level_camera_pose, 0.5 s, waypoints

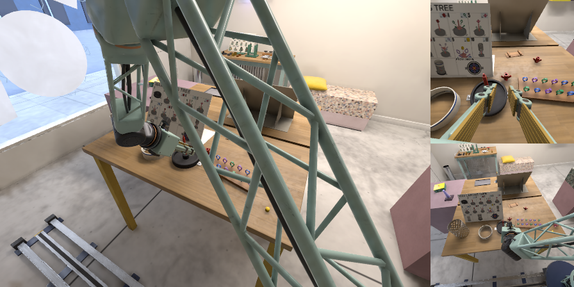R -127 538 690, 39 70 60, 79 9 -61, 36. Base. Camera 651, 0 59 81, 100 0 0
R468635422539570560579509439036 B500500500

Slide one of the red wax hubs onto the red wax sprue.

R481633433525593528555510417036
